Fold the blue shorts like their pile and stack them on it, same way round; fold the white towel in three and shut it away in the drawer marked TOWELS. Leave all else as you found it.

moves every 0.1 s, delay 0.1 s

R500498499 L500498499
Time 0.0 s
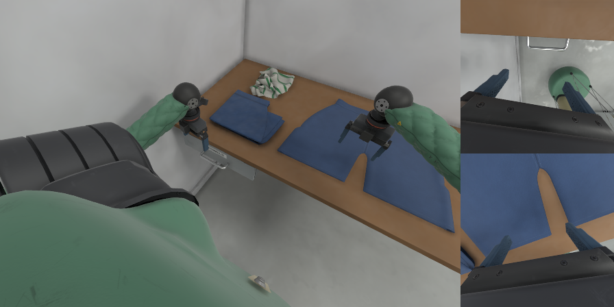C553 R611650363500600500571500430110e649606243 L461660385500600500572500430110e367646312 E544552

E491499
E467497
R500499498 E433495
E400493
E375491
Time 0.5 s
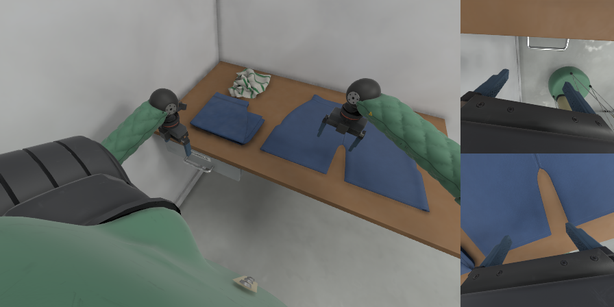C552 R587651380500600500582500442110e644606268 L436660377500600500582500443110e355647290 E534551

E364490
E367490
E387491
E420493
hold
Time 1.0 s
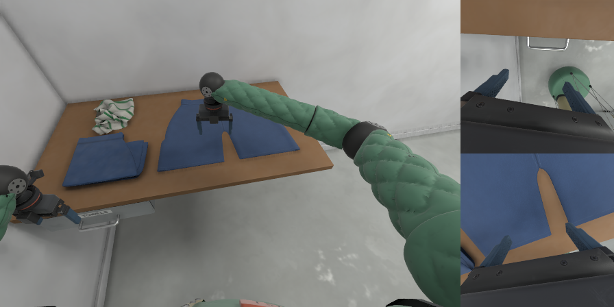C549 R466652404500600500600500509110e583607355 L353661304500600500600500509110e347648185 E494548

hold
hold
hold
hold
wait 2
B501498502
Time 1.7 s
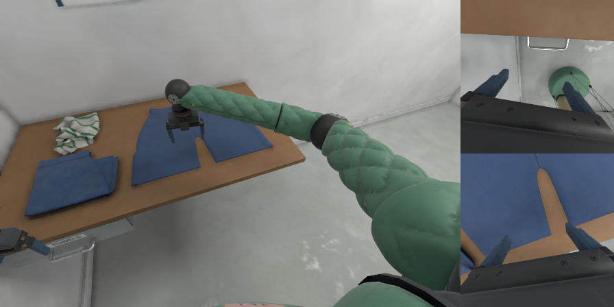C549 R454652401500600500599500516110e574607361 L348662294500600500599500516110e350648175 E490548

B504493507
B508485515
B512476523
L503498500 B517467531
B522460538
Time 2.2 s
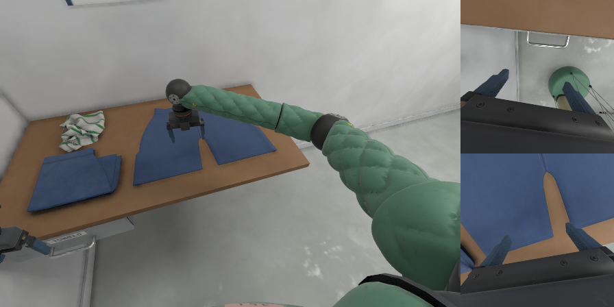C549 R455652402500600500599500516110e575607361 L349662295500600500599500516110e351648176 E490548

B526453545
B528448550
B531444555
B533442557
B534439560
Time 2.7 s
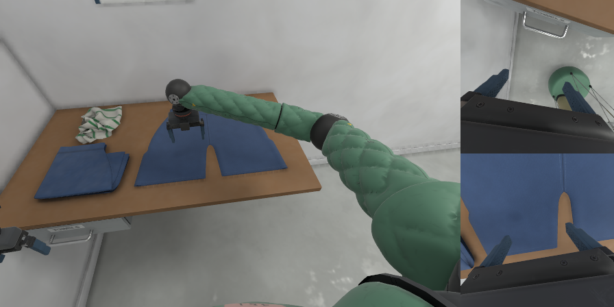C549 R454652402500600500599500516110e574607361 L348662295500600500599500516110e350648176 E490548

B534439560
B534440558
B533442556
B530445553
B528449549
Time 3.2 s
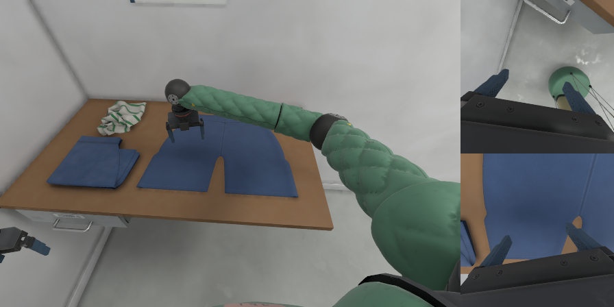C549 R454652401500600500599500516110e573607360 L348662294500600500599500516110e349648175 E490548

B525455543
B521461538
B516470530
B512478521
B507486513
